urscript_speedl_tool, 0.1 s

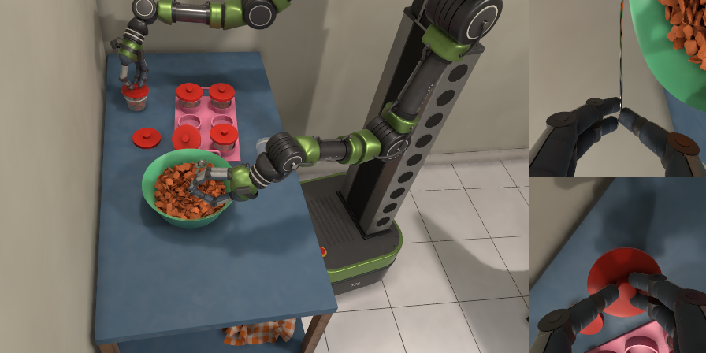R -320 968 1209, -2 99 -16, 49 15 86, 10, tips 0 -7 144, 12 20 146, -12 19 146. L -73 880 726, -98 18 -7, 20 91 -37, 0, tips 0 9 144, 12 -5 146, -12 -6 146. Base. Camera 1839, 8 75 66, 99 -11 0

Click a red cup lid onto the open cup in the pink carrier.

speedl(in_tool([-0.001, -0.010, 0.019, -0.34, 0.10, 0.00]), a=5) # right
rq_move(255) # right
set_thumb([0.000, 0.000, 0.000]) # right
set_index([0.000, 0.000, 0.000]) # right
set_middle([0.000, 0.000, 0.000]) # right
speedl(in_tool([0.000, 0.000, 0.000, 0.00, 0.00, 0.00]), a=5) # left
rq_move(255) # left
set_thumb([0.000, 0.000, 0.000]) # left
set_index([0.000, 0.000, 0.000]) # left
set_middle([0.000, 0.000, 0.000]) # left
set_base([0.000, 0.000, 0.00])
